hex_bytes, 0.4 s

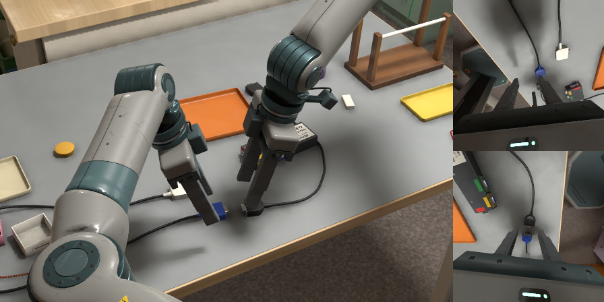R 43 802 842, -25 97 -4, 18 1 -98, 54. L -29 786 786, 33 94 7, -18 -1 98, 54. Camera 860, 0 65 76, 100 0 0

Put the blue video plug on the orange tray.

6128008917FAA508109429254435C780491D808943
